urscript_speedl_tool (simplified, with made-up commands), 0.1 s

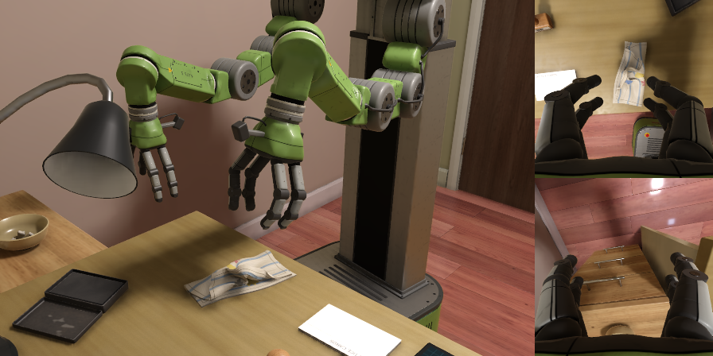R -260 519 1138, 0 100 0, 61 0 -79, 126, tips 18 -74 147, 18 74 147, -18 74 147, -18 -74 147. L -16 414 797, -25 94 -22, -65 1 76, 63, tips 18 39 147, 18 -40 146, -18 -40 146, -18 39 147. Camera 1284, 0 41 91, 100 0 0

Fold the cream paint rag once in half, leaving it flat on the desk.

right: speedl(in_tool([0.000, 0.000, 0.000, 0.00, 0.00, 0.00]), a=5)
right: rq_move(0)
right: set_thumb([0.000, 0.000, 0.000])
right: set_index([0.000, 0.000, 0.000])
right: set_middle([0.000, 0.000, 0.000])
right: set_ring([0.000, 0.000, 0.000])
left: speedl(in_tool([-0.007, 0.002, 0.076, 0.00, -0.09, 0.18]), a=5)
left: rq_move(172)
left: set_thumb([0.000, -0.028, 0.000])
left: set_index([0.000, 0.027, 0.000])
left: set_middle([0.000, 0.026, 0.000])
left: set_ring([0.000, -0.025, 0.000])
